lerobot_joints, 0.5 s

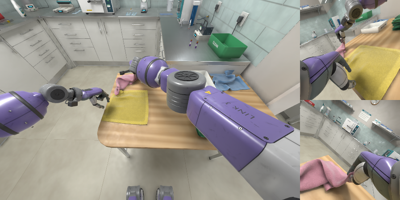R joints 99 -13 -94 24 39 -31 55, 735 108 882, 30 7 -95, 93 21 31, 0, tips 6 43 122, 17 54 125, 7 45 62, -10 43 56. L joints 56 67 -47 102 84 -39 -5, 495 253 855, -2 -24 -97, -88 47 -10, 16, tips 15 -25 124, 15 -69 125, 6 -44 74, -10 -40 66. Torso joints 434. Base. Head 0 52. Camera 160 0 1310, 62 0 -78, 0 -100 0
{"right_j1.pos": 99.1, "right_j2.pos": -13.3, "right_j3.pos": -94.1, "right_j4.pos": 23.9, "right_j5.pos": 39.4, "right_j6.pos": -30.8, "right_j7.pos": 55.1, "right_grip.pos": 0, "right_thumb_x.pos": 5.8, "right_thumb_y.pos": 42.9, "right_thumb_z.pos": 122.3, "right_index_x.pos": 16.8, "right_index_y.pos": 53.8, "right_index_z.pos": 124.7, "right_middle_x.pos": 6.7, "right_middle_y.pos": 44.8, "right_middle_z.pos": 62.5, "right_ring_x.pos": -10.2, "right_ring_y.pos": 43.4, "right_ring_z.pos": 55.7, "left_j1.pos": 56.1, "left_j2.pos": 67.0, "left_j3.pos": -46.6, "left_j4.pos": 101.9, "left_j5.pos": 83.7, "left_j6.pos": -39.0, "left_j7.pos": -4.5, "left_grip.pos": 17, "left_thumb_x.pos": 14.6, "left_thumb_y.pos": -25.0, "left_thumb_z.pos": 124.1, "left_index_x.pos": 15.2, "left_index_y.pos": -69.0, "left_index_z.pos": 125.1, "left_middle_x.pos": 6.3, "left_middle_y.pos": -43.6, "left_middle_z.pos": 74.4, "left_ring_x.pos": -9.7, "left_ring_y.pos": -40.4, "left_ring_z.pos": 65.7, "t1.pos": 434.3, "forward.pos": 0.0, "left.pos": 0.0, "turn_left.pos": 0.0, "pan.pos": -0.1, "tilt.pos": 51.7}

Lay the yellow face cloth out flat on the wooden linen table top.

{"right_j1.pos": 96.9, "right_j2.pos": -4.5, "right_j3.pos": -93.6, "right_j4.pos": 33.2, "right_j5.pos": 37.1, "right_j6.pos": -33.2, "right_j7.pos": 57.8, "right_grip.pos": 0, "right_thumb_x.pos": 16.6, "right_thumb_y.pos": 58.4, "right_thumb_z.pos": 116.9, "right_index_x.pos": 19.4, "right_index_y.pos": 39.7, "right_index_z.pos": 118.7, "right_middle_x.pos": 6.5, "right_middle_y.pos": 44.7, "right_middle_z.pos": 63.2, "right_ring_x.pos": -10.1, "right_ring_y.pos": 43.5, "right_ring_z.pos": 55.6, "left_j1.pos": 56.1, "left_j2.pos": 67.0, "left_j3.pos": -46.6, "left_j4.pos": 101.9, "left_j5.pos": 83.7, "left_j6.pos": -39.0, "left_j7.pos": -4.5, "left_grip.pos": 17, "left_thumb_x.pos": 14.8, "left_thumb_y.pos": -25.0, "left_thumb_z.pos": 124.1, "left_index_x.pos": 14.9, "left_index_y.pos": -69.2, "left_index_z.pos": 125.0, "left_middle_x.pos": 6.3, "left_middle_y.pos": -43.5, "left_middle_z.pos": 73.8, "left_ring_x.pos": -9.7, "left_ring_y.pos": -40.4, "left_ring_z.pos": 65.5, "t1.pos": 434.4, "forward.pos": -0.1, "left.pos": 0.0, "turn_left.pos": 0.0, "pan.pos": -0.1, "tilt.pos": 51.7}
